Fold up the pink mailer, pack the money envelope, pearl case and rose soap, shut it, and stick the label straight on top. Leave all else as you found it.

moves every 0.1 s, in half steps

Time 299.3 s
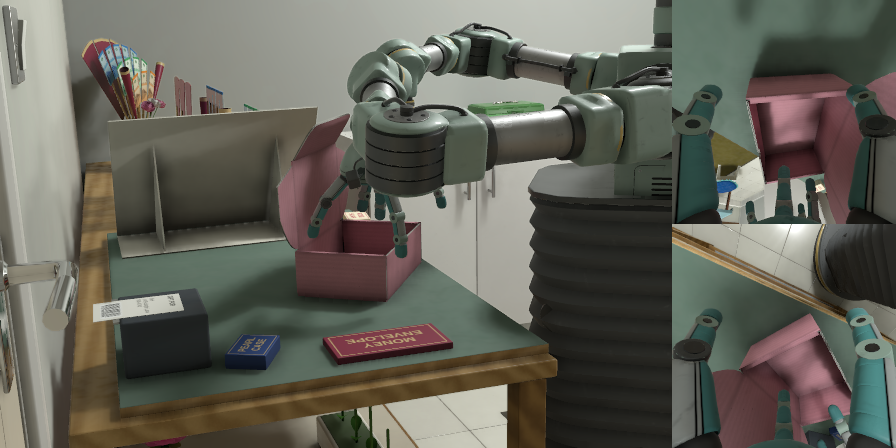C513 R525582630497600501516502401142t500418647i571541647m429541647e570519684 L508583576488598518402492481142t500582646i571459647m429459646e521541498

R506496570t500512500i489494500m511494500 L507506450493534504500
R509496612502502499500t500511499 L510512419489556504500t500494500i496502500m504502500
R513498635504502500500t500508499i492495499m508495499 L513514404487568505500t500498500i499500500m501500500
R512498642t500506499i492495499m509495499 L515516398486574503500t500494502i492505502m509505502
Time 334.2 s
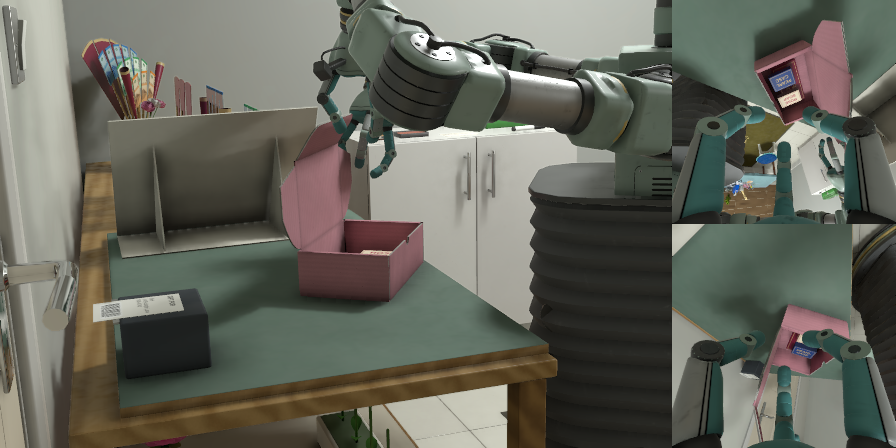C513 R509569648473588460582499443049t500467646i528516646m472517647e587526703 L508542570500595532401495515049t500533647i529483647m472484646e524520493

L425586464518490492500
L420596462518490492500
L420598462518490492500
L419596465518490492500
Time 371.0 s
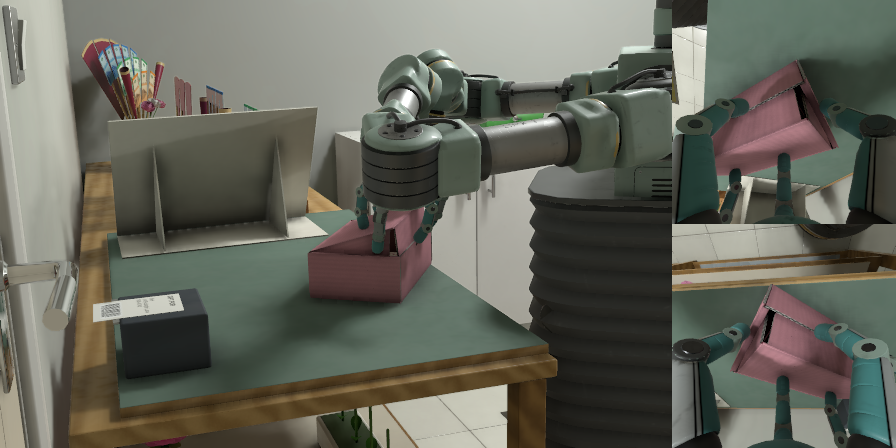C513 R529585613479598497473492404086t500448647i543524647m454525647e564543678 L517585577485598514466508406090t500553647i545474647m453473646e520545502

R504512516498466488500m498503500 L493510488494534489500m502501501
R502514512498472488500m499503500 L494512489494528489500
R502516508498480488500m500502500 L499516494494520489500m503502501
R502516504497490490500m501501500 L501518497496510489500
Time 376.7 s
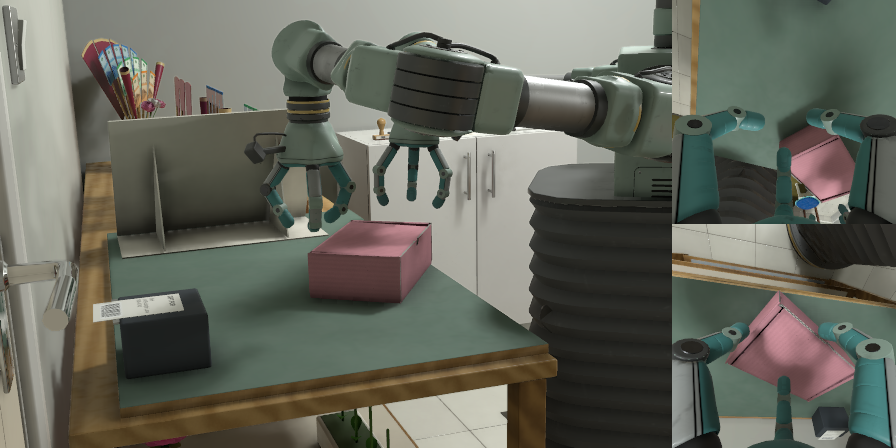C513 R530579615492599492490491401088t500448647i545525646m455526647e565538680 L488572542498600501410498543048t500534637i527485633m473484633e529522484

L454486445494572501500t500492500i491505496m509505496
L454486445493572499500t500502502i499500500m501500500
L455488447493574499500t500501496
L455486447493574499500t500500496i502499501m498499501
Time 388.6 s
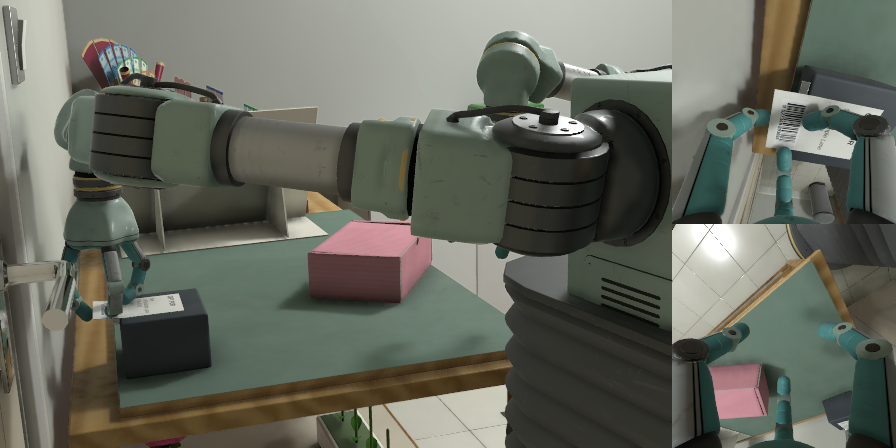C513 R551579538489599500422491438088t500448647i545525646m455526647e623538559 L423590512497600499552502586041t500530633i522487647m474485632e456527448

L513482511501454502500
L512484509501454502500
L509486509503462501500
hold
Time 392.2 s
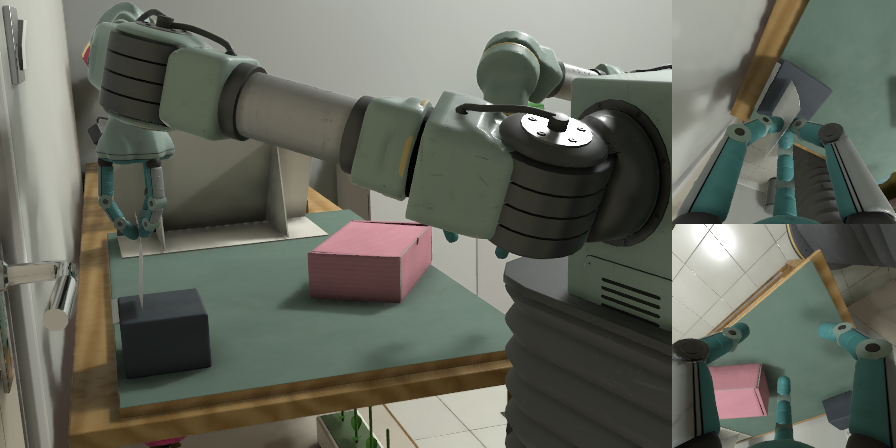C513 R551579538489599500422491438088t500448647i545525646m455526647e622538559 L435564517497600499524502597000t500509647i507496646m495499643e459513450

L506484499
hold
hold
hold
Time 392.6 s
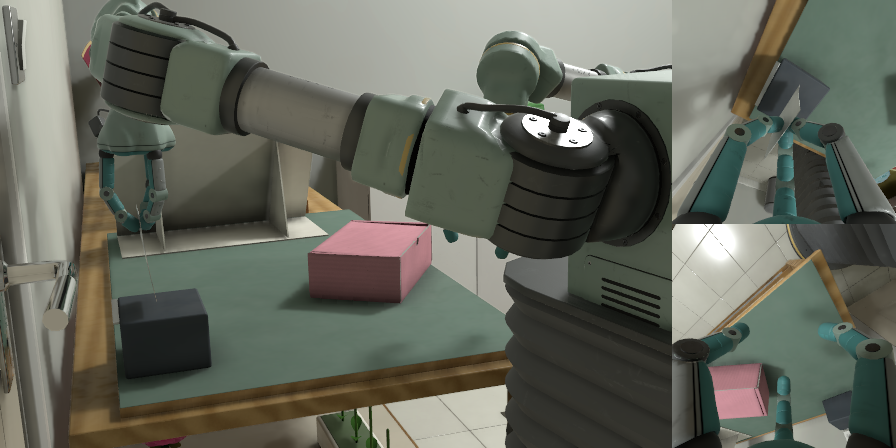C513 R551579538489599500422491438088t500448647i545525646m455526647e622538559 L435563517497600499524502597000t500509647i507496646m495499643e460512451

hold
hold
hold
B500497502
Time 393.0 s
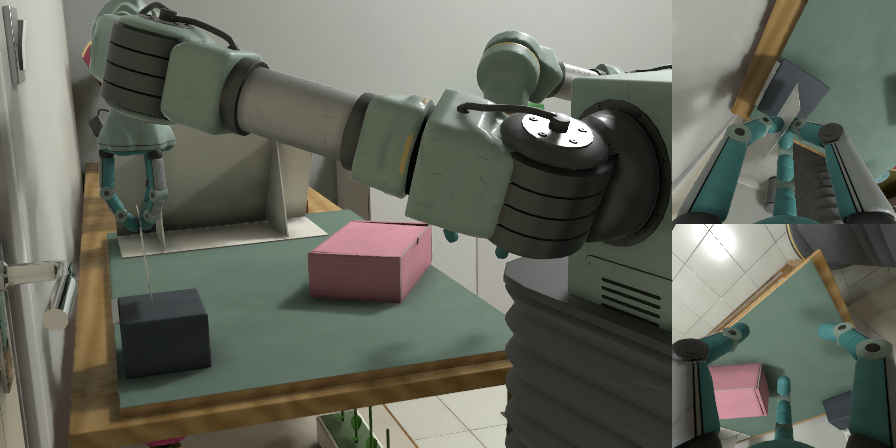C513 R551579538489599500422491438088t500448647i545525646m455526647e622538559 L435563517497600499524502597000t500509647i507496646m495499643e460512451

B500495504
B500495504
hold
L504498498
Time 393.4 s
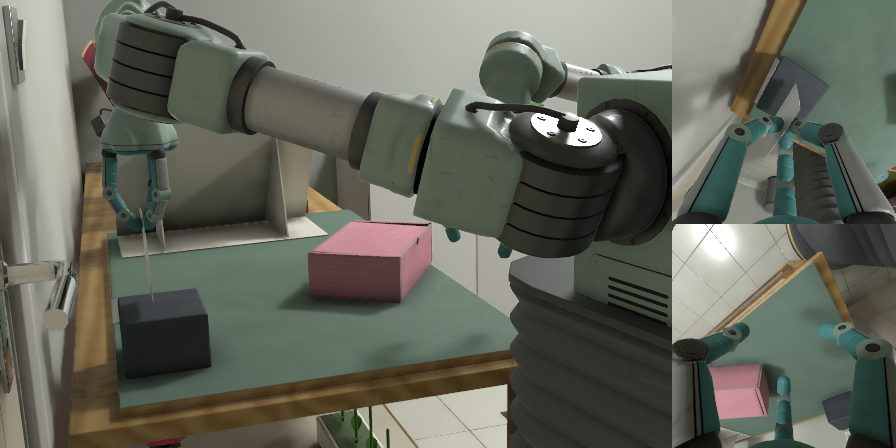C513 R552579538488599500423491437088t500448647i545525646m455526647e623538560 L436562516497600499523502597000t500509647i507496646m495499643e461512450

hold
B500499501
hold
B500498502
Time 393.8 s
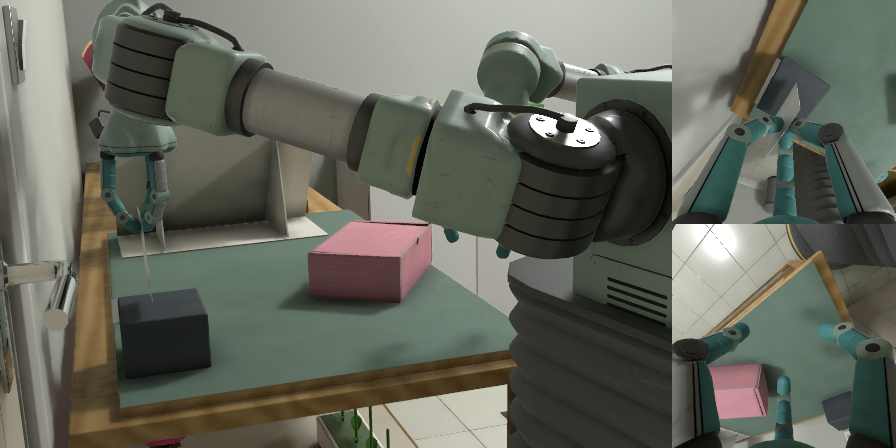C513 R552579538489599500423491437088t500448647i545525646m455526647e623538560 L436563516497600499523502597000t500509647i507496646m495499643e461512450

B499498502
B499497502
B500497502
B500496503
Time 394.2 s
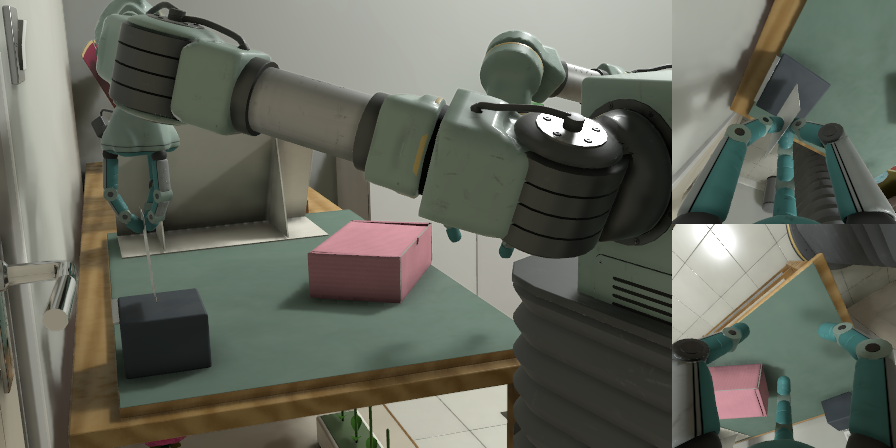C513 R552578538489599500423491437088t500448647i545525646m455526647e623538560 L437563515497600499523502597000t500509647i507496646m495499643e462512450

B500496503
B500496503
B500496503
B500496504
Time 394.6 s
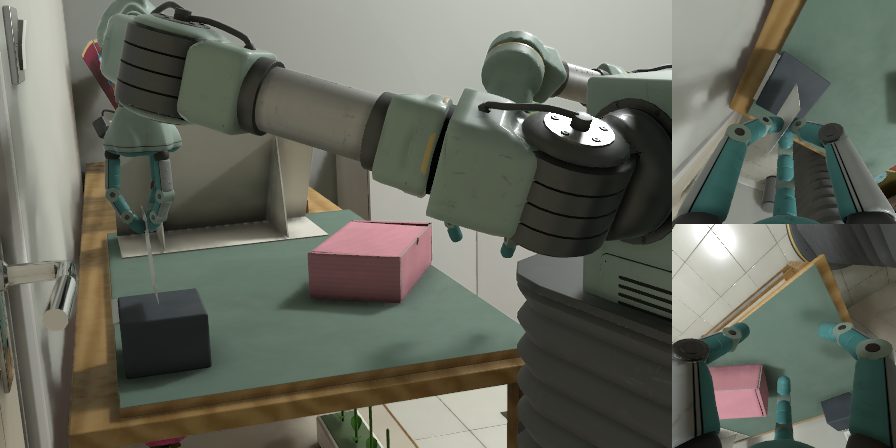C513 R553579539489599500424491436088t500448647i545525646m455526647e624538561 L438563515497600499522502598000t500509647i507496646m495499643e464512449

B500496504
B500495504
B499495504
B499495504
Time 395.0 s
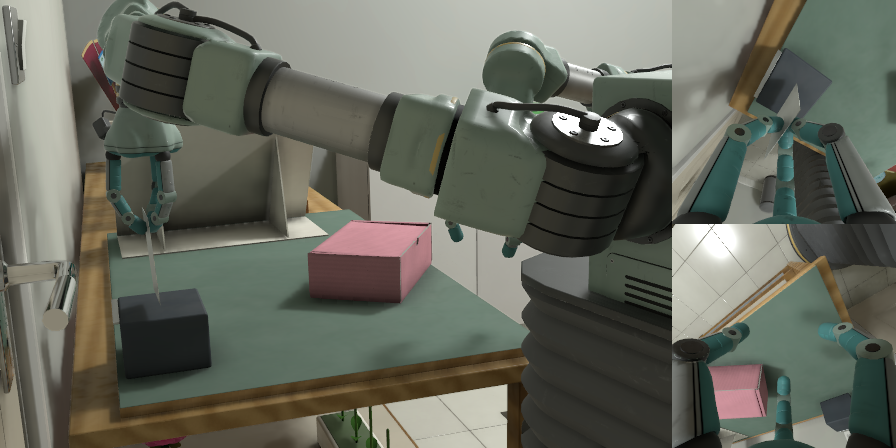C513 R553579539489599500425491435088t500448647i545525646m455526647e624538562 L438563514497600499520502598000t500509647i507496646m495499643e465512448

B500495504
B500494504
B500494504
B500494505
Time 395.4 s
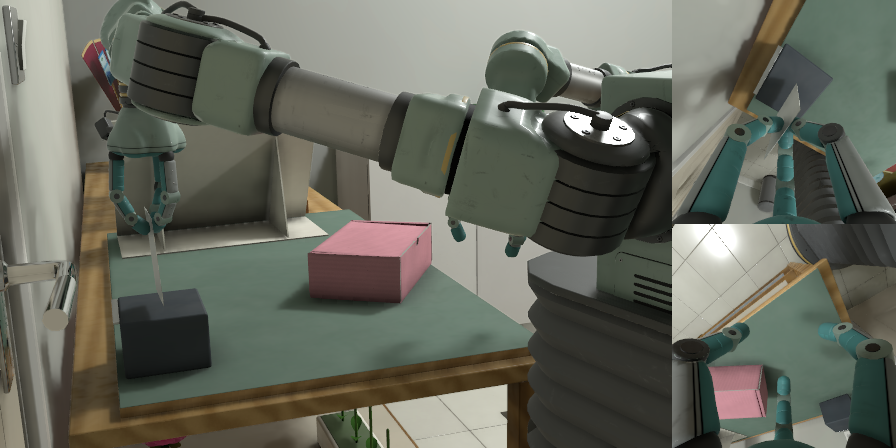C513 R554579539489599500425491434088t500448647i545525646m455526647e625538563 L440563513497600499519502598000t500509647i507496646m495499643e467512448

B500494505
B499494505
B499494504
B500495504
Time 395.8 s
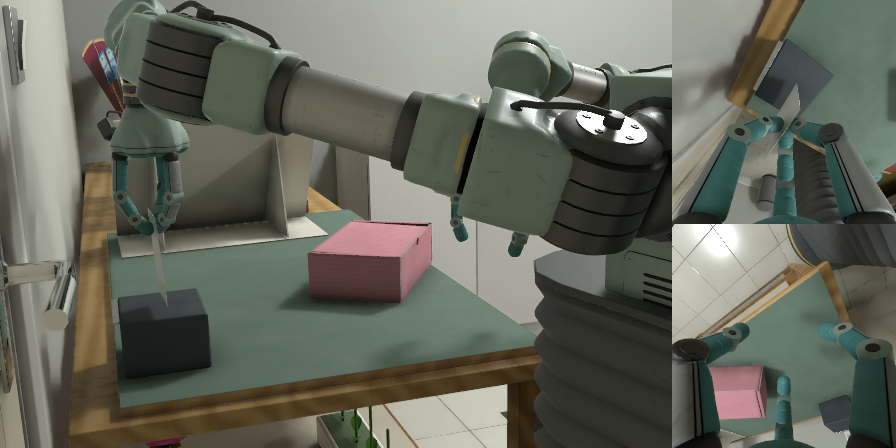C513 R555579540489599499426491433088t500448647i545525646m455526647e625538565 L441563511497600499518502598000t500509647i507496646m495499643e469512447

B500495504
B500495505
B500494505
B500494504
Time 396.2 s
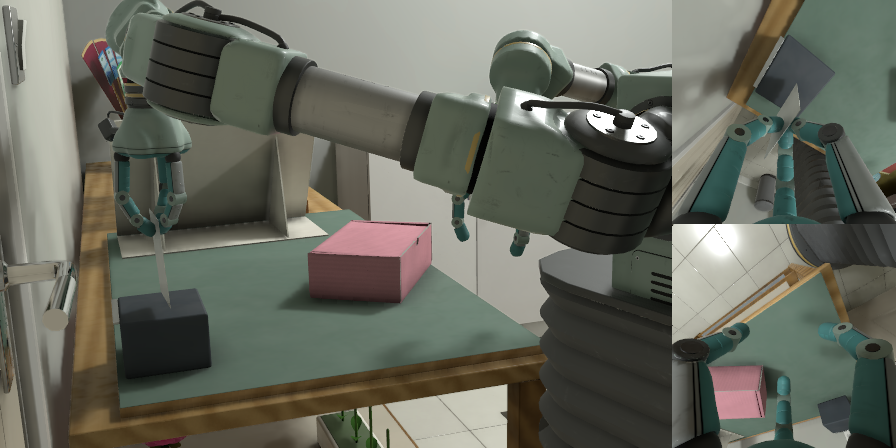C513 R556579540489599499427491432088t500448647i545525646m455526647e625538566 L442563510497600499517502599000t500509647i507496646m495499643e471512446

B499495504
B499495504
B500495504
B500495503
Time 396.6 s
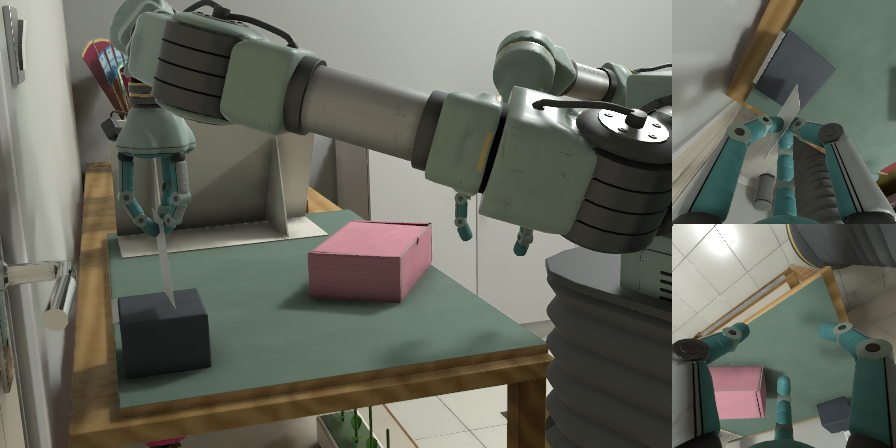C513 R557578540489599499428491431088t500448647i545525646m455526647e626538567 L443563509497600499516502599000t500509647i507496646m495499643e473512445

B500496503
B500496503
B500496503
B500497503
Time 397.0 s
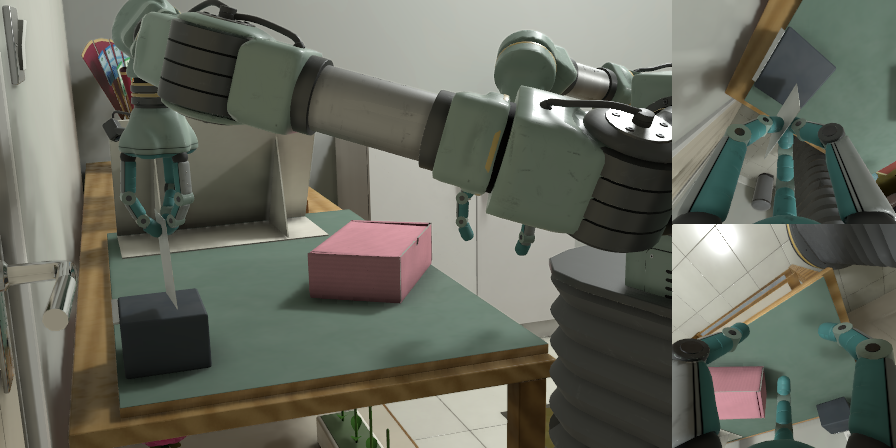C513 R557579541489599499429491431088t500448647i545525646m455526647e626538568 L444563509497600499515502599000t500509647i507496646m495499643e474512445

B500497503
B500497502
B500497502
hold
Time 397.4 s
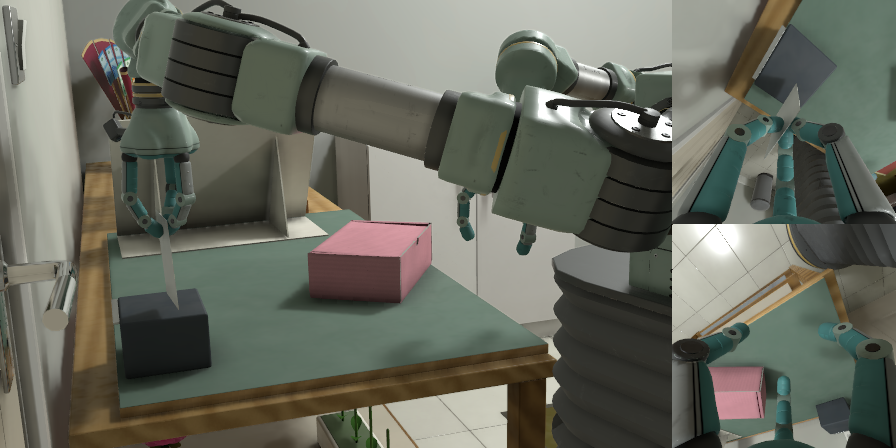C513 R558579541489599499429491430088t500448647i545525646m455526647e626538569 L445563508497600499514502599000t500509647i507496646m495499643e475512445

B500499501
B499499501
hold
hold
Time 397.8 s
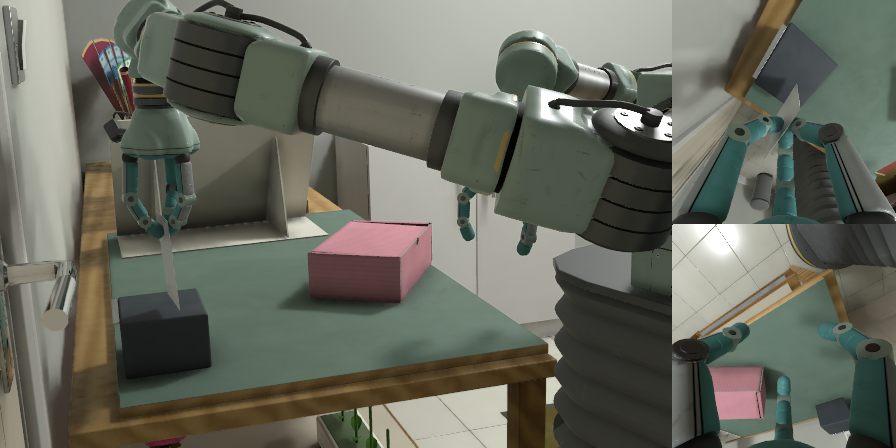C513 R558579541489599499429491430088t500448647i545525646m455526647e627538569 L445563508497600499514502599000t500509647i507496646m495499643e476512444

B500499501
B500497502
B500495504
B500495504
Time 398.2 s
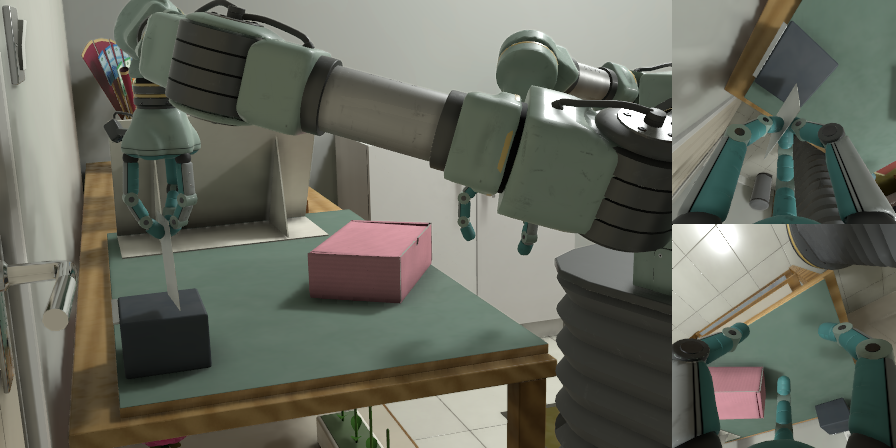C513 R558579541489599499429491430088t500448647i545525646m455526647e627538569 L445563508497600499513502599000t500509647i507496646m495499643e477512444

hold
hold
B500499501
B500498501
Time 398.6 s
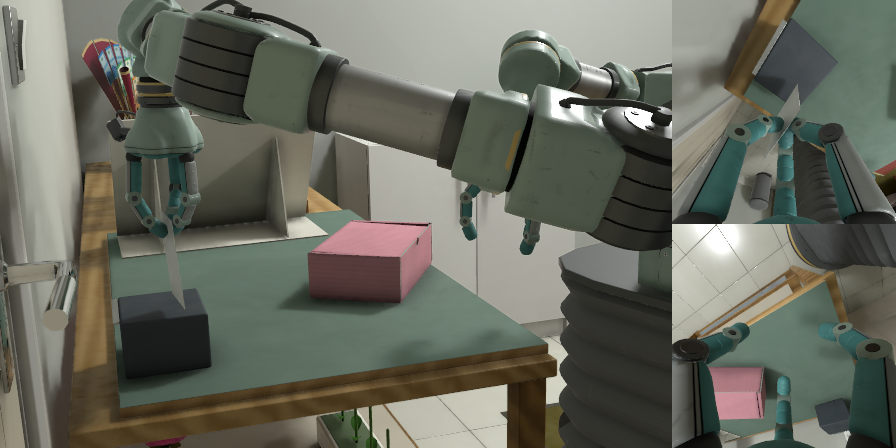C513 R558579541489599499430491429088t500448647i545525646m455526647e627538570 L446563507497600499513502599000t500509647i507496646m495499643e478512444

B500497502
B500497502
B500496503
B500496503
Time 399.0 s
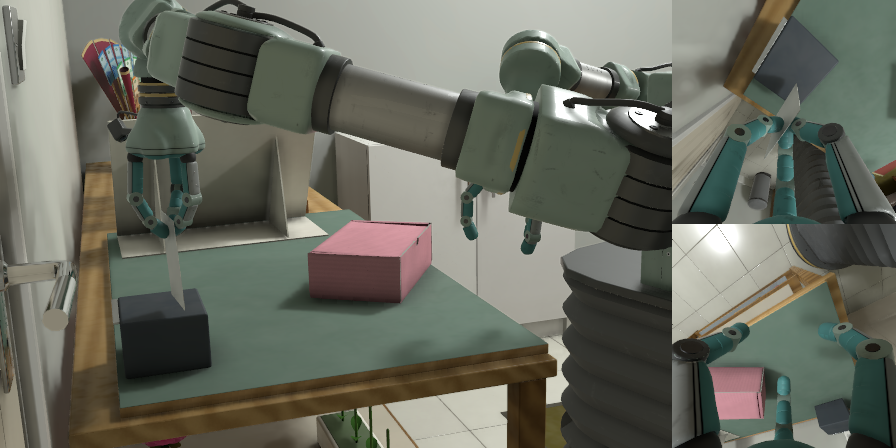C513 R559579542489599499430491429088t500448647i545525646m455526647e627538571 L447563507497600498512502599000t500509647i507496646m495499643e479512444

B500495504
B500495504
B499495504
B499495504
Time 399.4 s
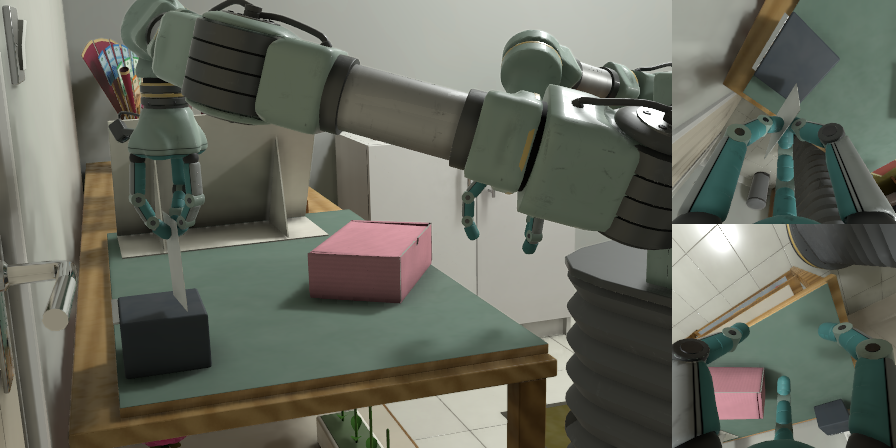C513 R560579542489599499431491428088t500448647i545525646m455526647e628538572 L448563506497600498511502599000t500509647i507496646m495499643e480512443

B500494505
B500494505
B500495504
B500495504
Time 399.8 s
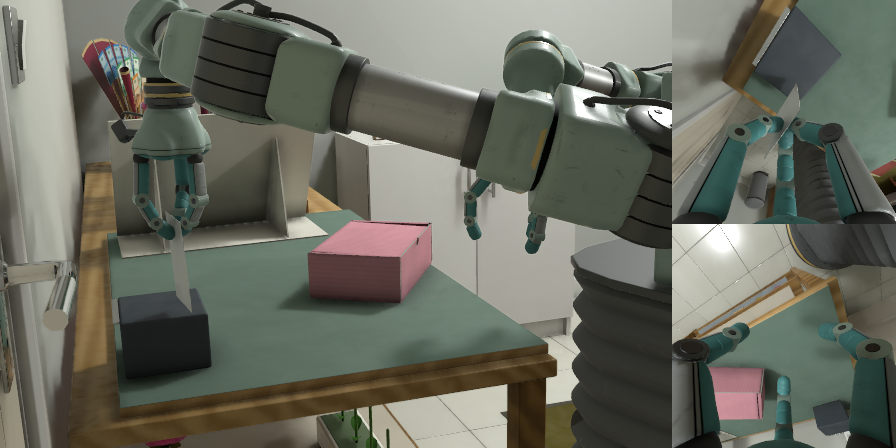C513 R560579542489599498432491427088t500448647i545525646m455526647e628538573 L449563505497600498510502600000t500509647i507496646m495499643e482512443

B500495504
B499495504
B499496503
B500496503
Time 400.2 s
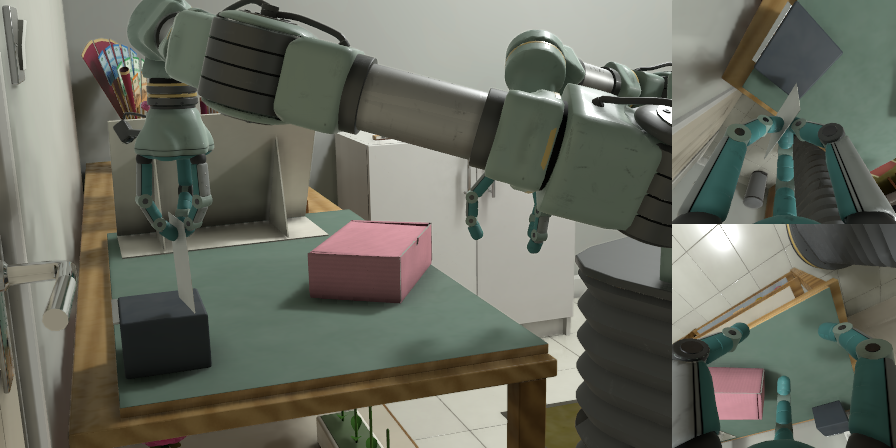C513 R561579543489599498433491426088t500448647i545525646m455526647e628538574 L450563504497600498509502600000t500509647i507496646m495499643e484512442

hold
B500498502
B500498502
hold
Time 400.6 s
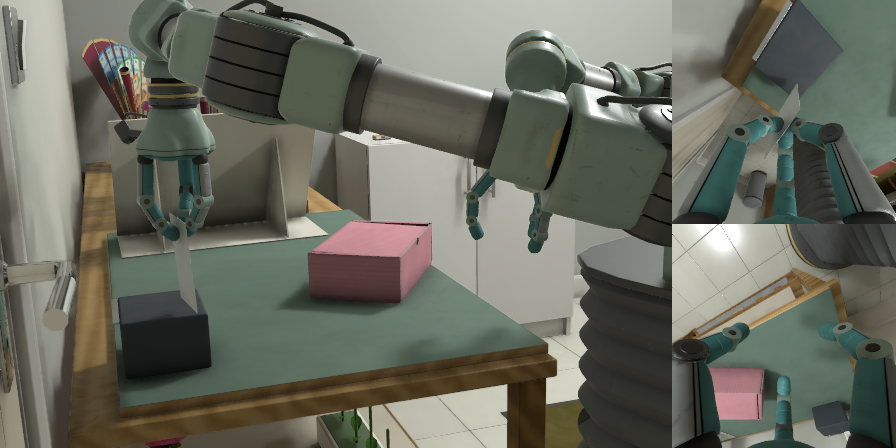C513 R561579543489599498433491426088t500448647i545525646m455526647e628538575 L450563504497600498508502600000t500509647i507496646m495499643e485512442

hold
B500498501
B501495504
B501493506
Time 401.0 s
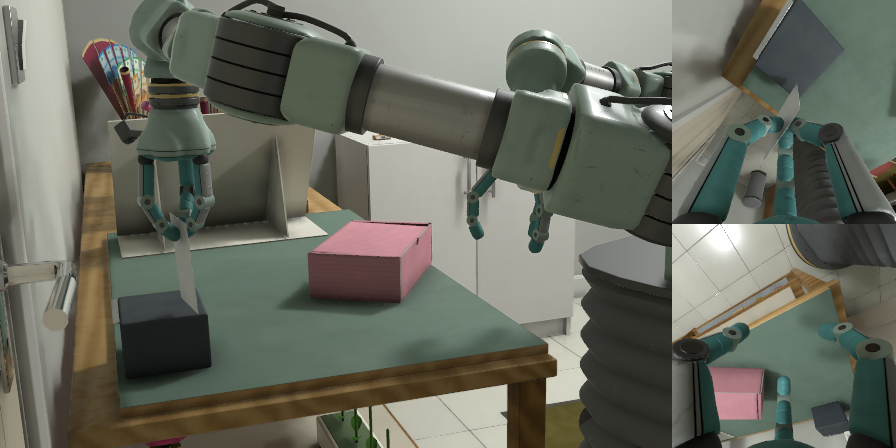C513 R561579543489599498434491426088t500448647i545525646m455526647e628538576 L451563503497600498507502600000t500509647i507496646m495499643e486512442

B501492506
B501493505
hold
hold
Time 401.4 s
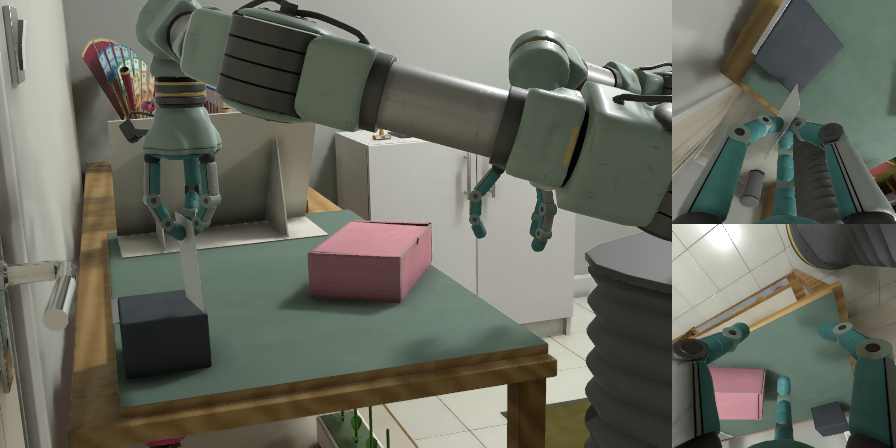C513 R563579545489599498435491425088t500448647i545525646m455526647e628538578 L452563503497600498506502600000t500509647i507496646m495499643e488512442

B500500500
B500499501
hold
B500499502
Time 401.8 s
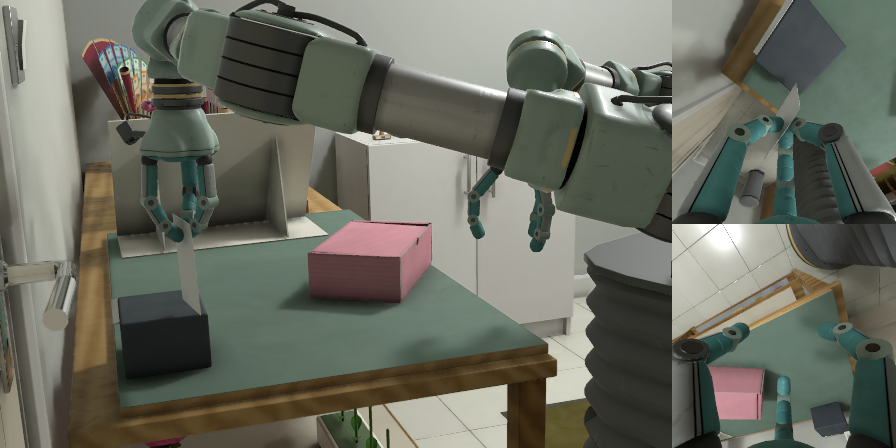C513 R562579544489599498435491425088t500448647i545525646m455526647e628538578 L452563502497600498506502600000t500509647i507496646m495499643e488512442

B500498502
B501497502
B501497502
B501497502
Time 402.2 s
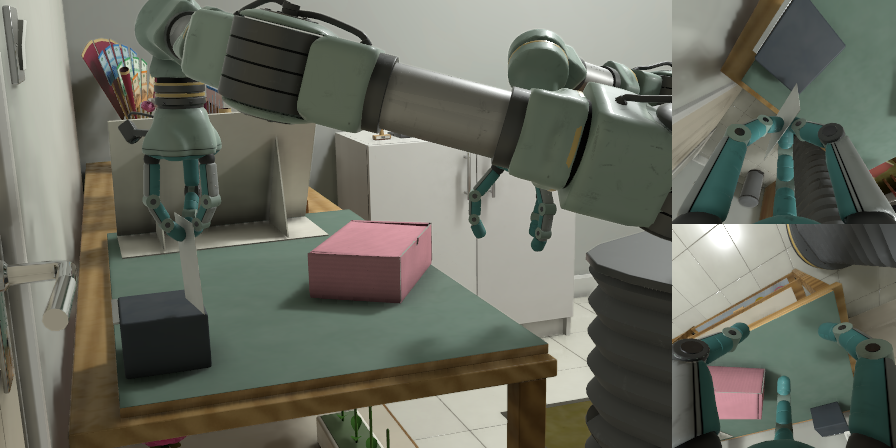C513 R562579544489599498435491424088t500448647i545525646m455526647e628538578 L452563502497600498505502600000t500509647i507496646m495499643e489512442

B500497503
B500496503
B500496503
B501496503
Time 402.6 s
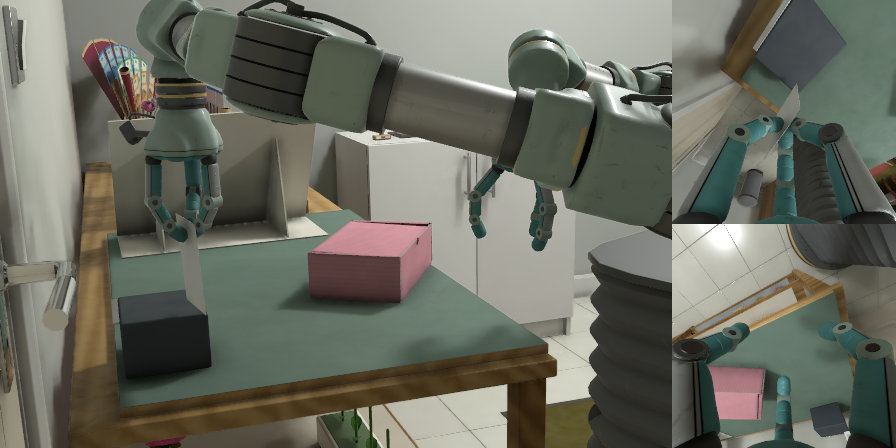C513 R563579545489599498436491424088t500448647i545525646m455526647e628538579 L453563502497600498504502600000t500509647i507496646m495499643e490512442

B501496504
B501495504
B501495504
B501495504
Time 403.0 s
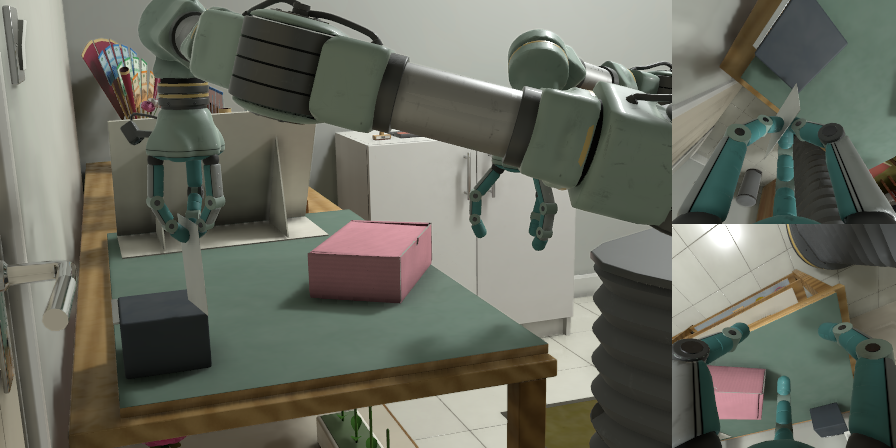C513 R563579546489599498437491423088t500448647i545525646m455526647e628538581 L454563501497600498503502600000t500509647i507496646m495499643e491512442

B501495504
B501495505
B501495505
B501494505
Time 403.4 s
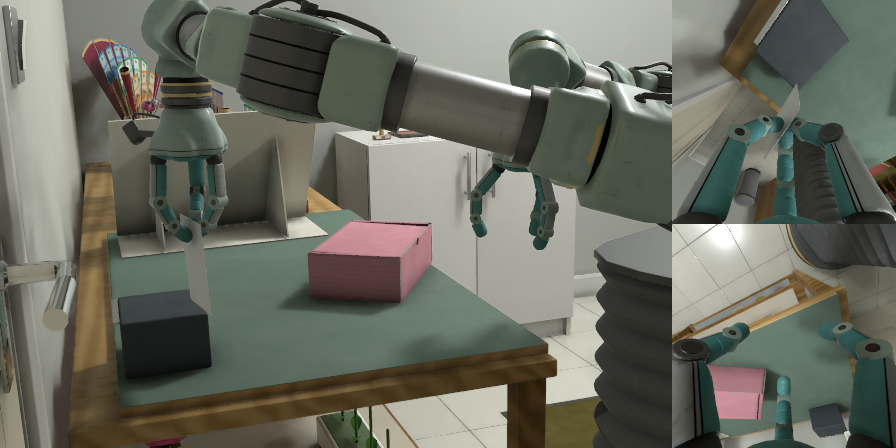C513 R563579547489599498438491422088t500448647i545525646m455526647e628538583 L455563501497600498502502600000t500509647i507496646m495499643e493512441

B501494504
B501494505
B500494505
B500494505
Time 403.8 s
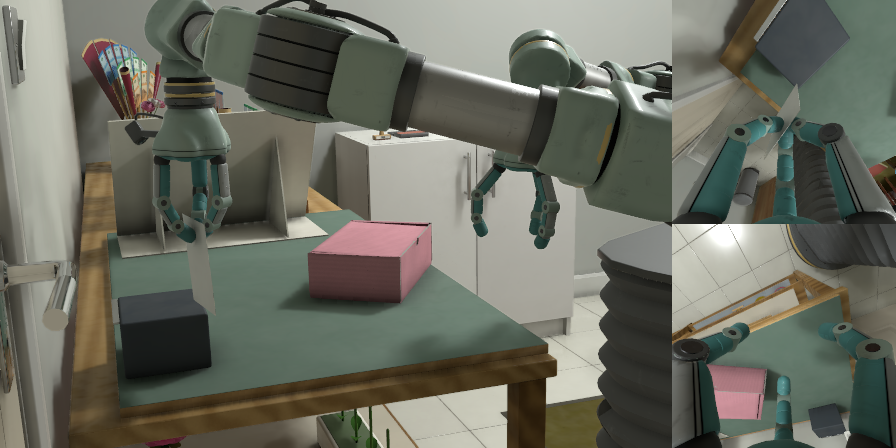C513 R564579548489599497439491421088t500448647i545525646m455526647e628538584 L456563500497600498501502600000t500509647i507496646m495499643e495512441

B501495504
B501495504
B501495504
B501494505
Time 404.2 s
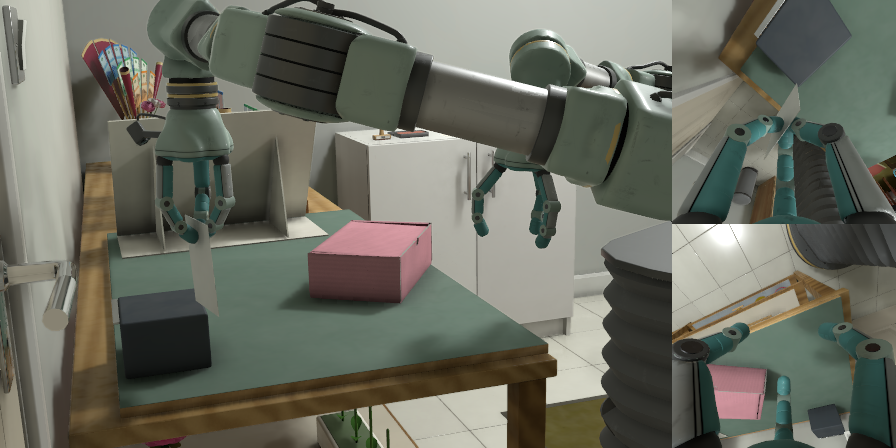C513 R564579548489599497440491421088t500448647i545525646m455526647e628538586 L457563500497600498499502600000t500509647i507496646m495499643e497512441

B501494505
B501495504
B501496504
B501496504
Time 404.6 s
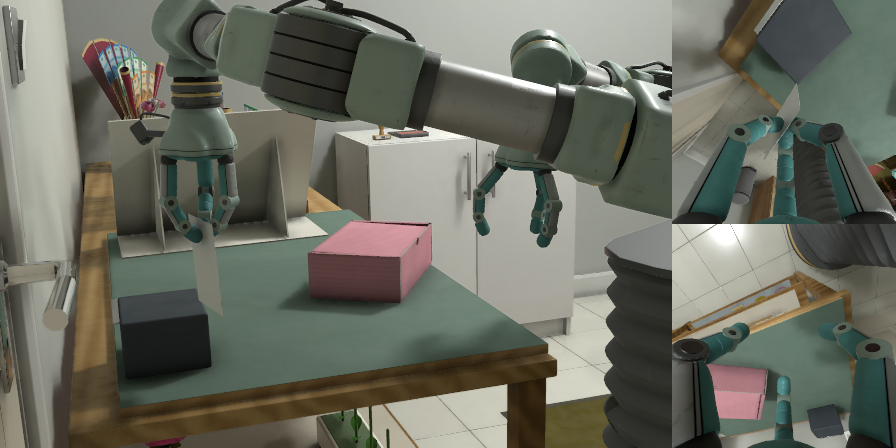C513 R564579549489599497441491420088t500448647i545525646m455526647e628538588 L458563499497600498498502600000t500509647i507496646m495499643e498512441

B501495504
B500495503
B500496503
B500497503
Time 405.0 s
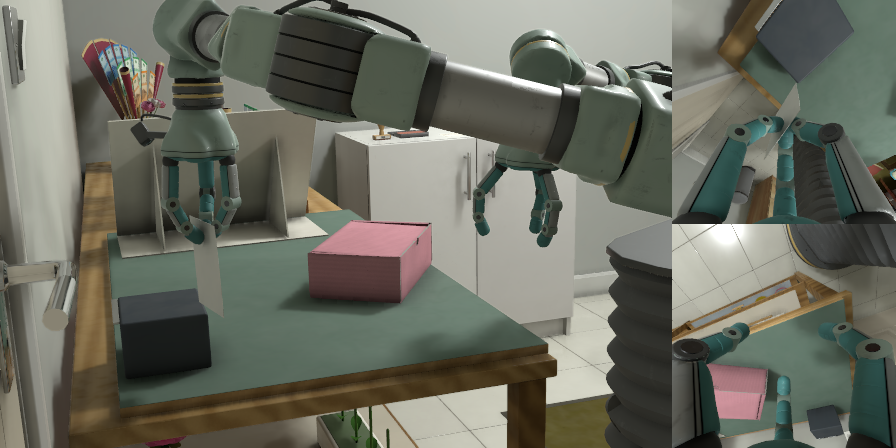C513 R565579550489599497442491419088t500448647i545525646m455526647e628538589 L459563499497600498497502600000t500509647i507496646m495499643e500512441

B501497503
B501497502
B501497502
hold
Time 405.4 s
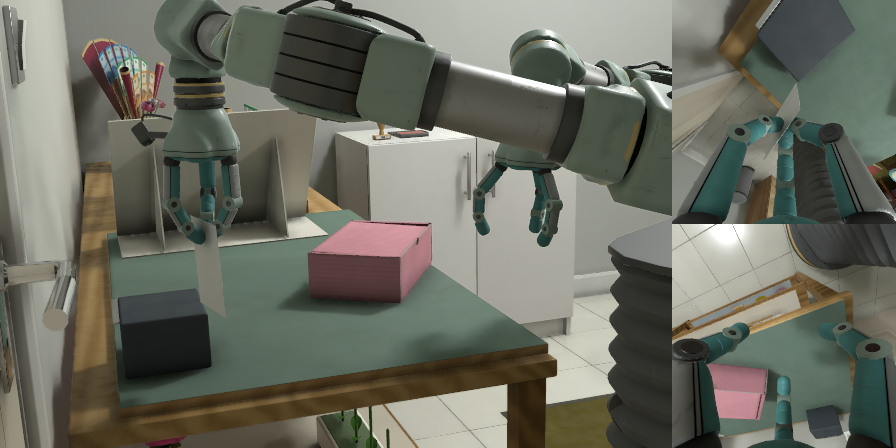C513 R565579550489599497442491419088t500448647i545525646m455526647e628538590 L459563498497600498497502600000t500509647i507496646m495499643e501512441

B500498502
hold
hold
B500499501
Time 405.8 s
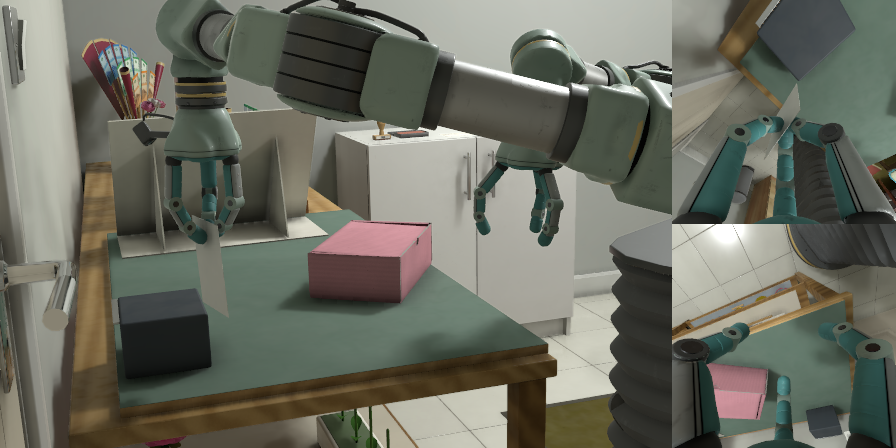C513 R565579550489599497443491419088t500448647i545525646m455526647e628538590 L459563498497600498496502600000t500509647i507496646m495499643e501512441

hold
B500498501
B501497502
B501494505
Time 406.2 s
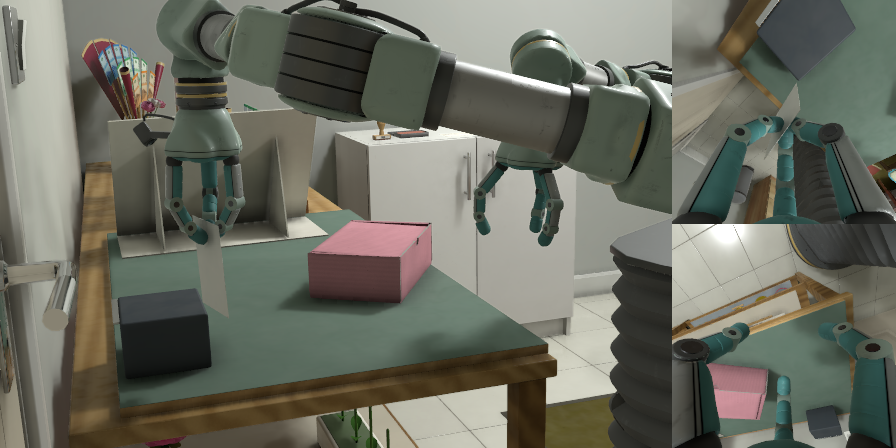C513 R565579551489599497443491418088t500448647i545525646m455526647e628538591 L460563498497600498496502600000t500509647i507496646m495499643e502512441

B502492507
B501492507
B501494505
hold
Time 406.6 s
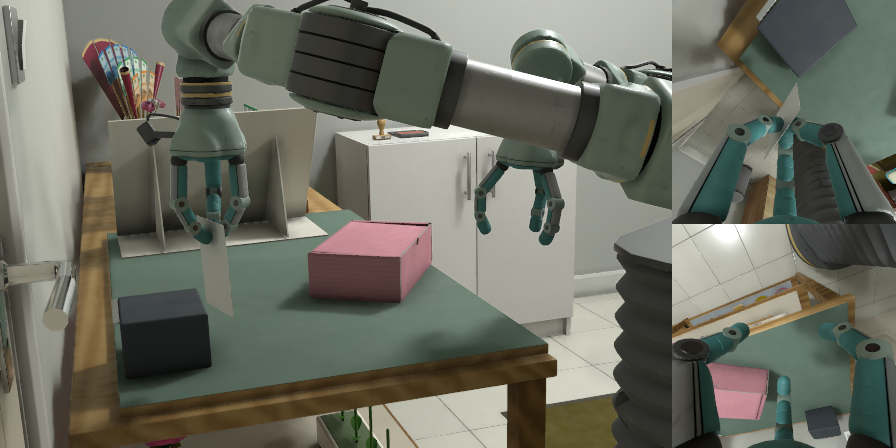C513 R566579552489599496444491417088t500448647i545525646m455526647e627538593 L461563498497600498494502600000t500509647i507496646m495499643e504512441

B500498501
hold
B501498502
B501497503
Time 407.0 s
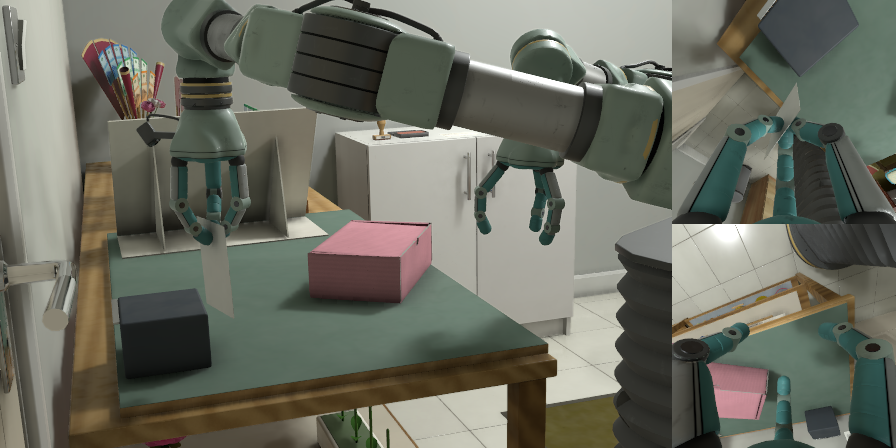C513 R565579552489599497445491417088t500448647i545525646m455526647e627538593 L461563497497600498494502600000t500509647i507496646m495499643e504512441

B501496503
B500496503
B501495504
B501495505
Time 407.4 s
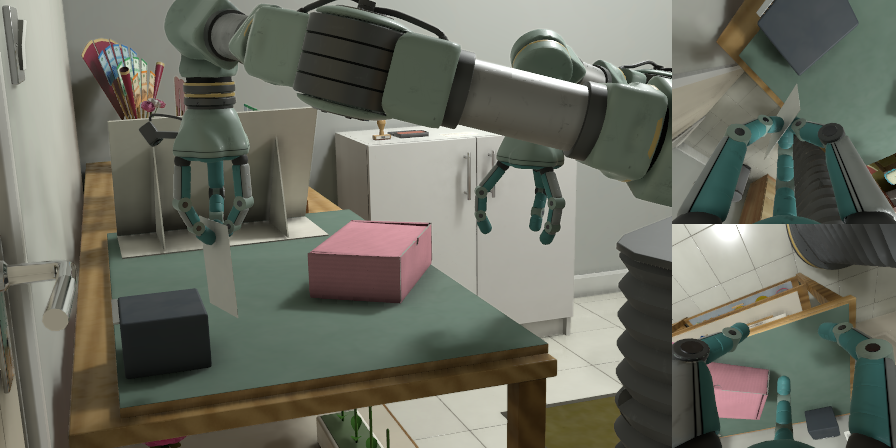C513 R566579553489599496445491417088t500448647i545525646m455526647e627538595 L462563497497600498493502600000t500509647i507496646m495499643e506512441

B501495505
B501495504
B501495504
B501495504
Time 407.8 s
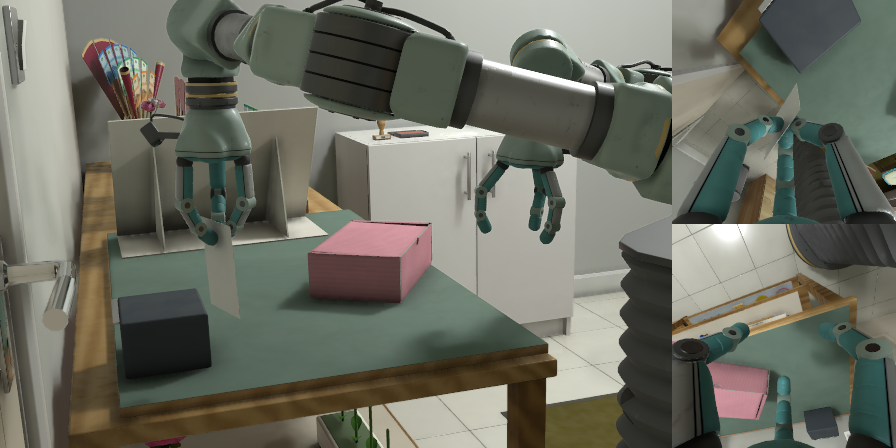C513 R566579554489599496447491416088t500448647i545525646m455526647e627538596 L463563496497600498491502600000t500509647i507496646m495499643e507512441

B500496503
B500497502
B500498502
hold
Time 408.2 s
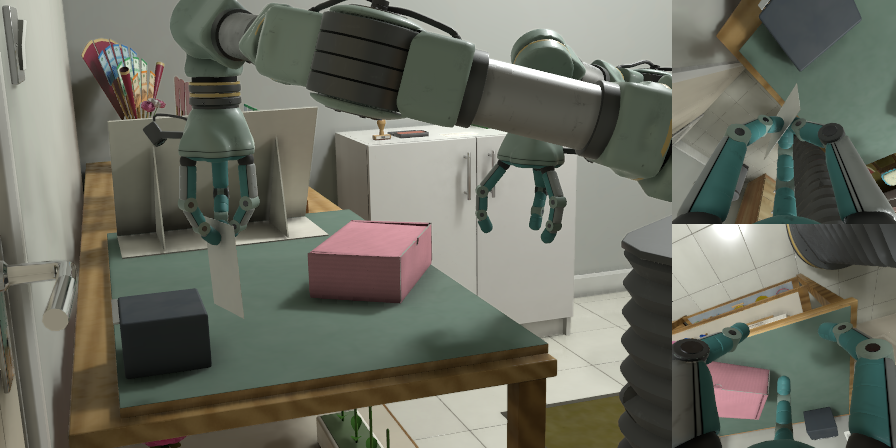C513 R566579554489599496447491416088t500448647i545525646m455526647e626538597 L464563496497600498491502600000t500509647i507496646m495499643e509512441

hold
B501498501
B501496503
B502495505
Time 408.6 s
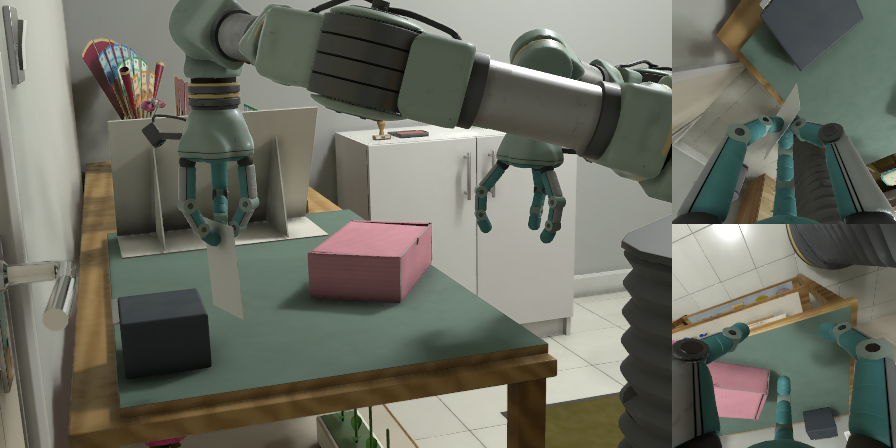C513 R566579554489599496448491415088t500448647i545525646m455526647e626538598 L464563496497600498490502599000t500509647i507496646m495499643e509512442

B503494506
B503492507
B503490508
B504490508
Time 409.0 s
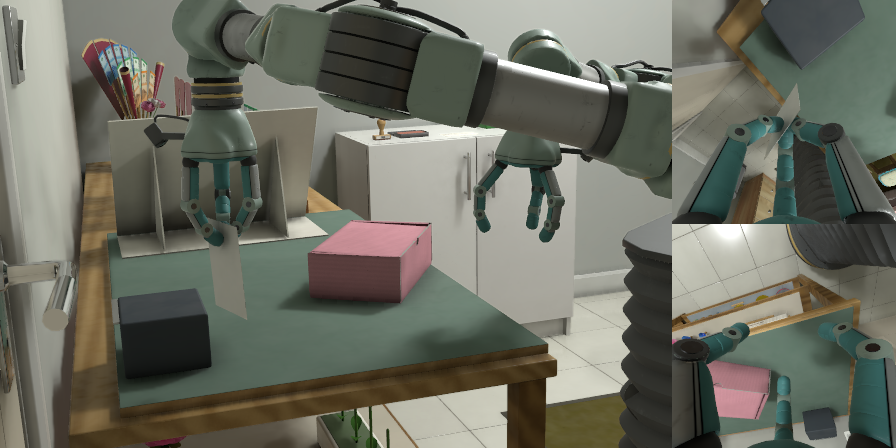C513 R566579556489599496449491414088t500448647i545525646m455526647e625538601 L465563495497600498488502599000t500509647i507496646m495499643e511512442

B504491508
B503492507
B502493506
B502495504
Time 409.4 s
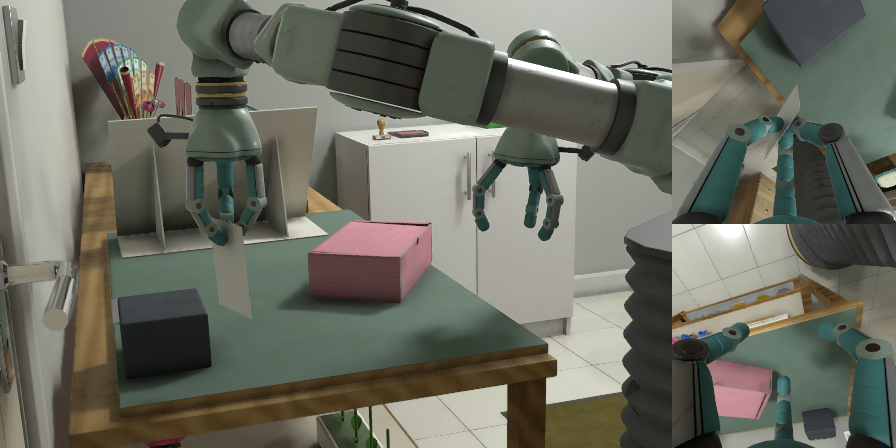C513 R566579558489599496451491413088t500448647i545525646m455526647e624538604 L466563495497600498486502599000t500509647i507496646m495499643e513512443

B501497503
hold
hold
B501500500
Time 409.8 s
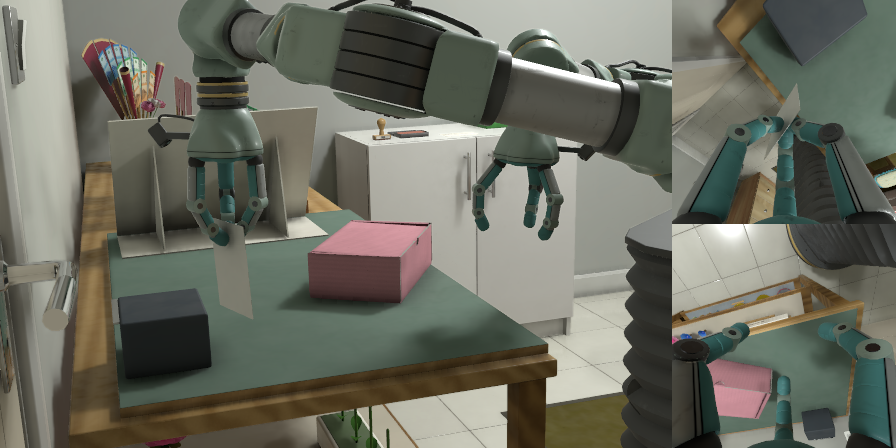C513 R566579558489599496452491413088t500448647i545525646m455526647e624538604 L466563495497600498486502599000t500509647i507496646m495499643e514512443

B501499501
hold
B500498501
B501498501
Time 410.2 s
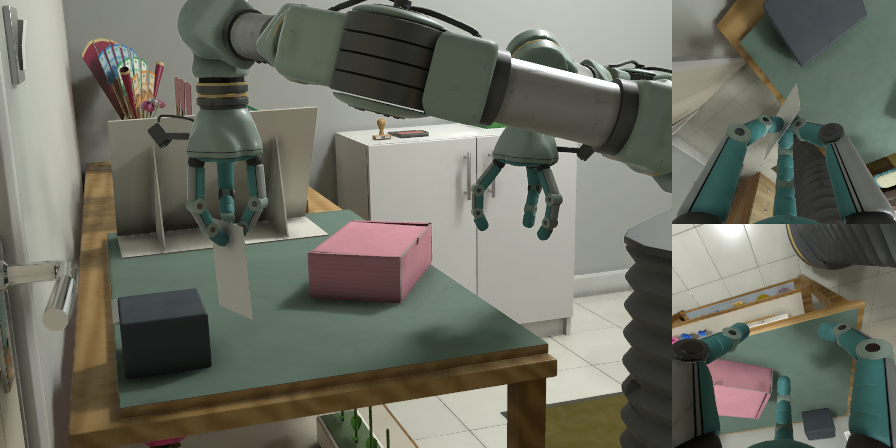C513 R565579559489599496452491413088t500448647i545525646m455526647e624538605 L466563495497600498485502599000t500509647i507496646m495499643e514512443

B501497502
B501497503
B501497503
B501497503
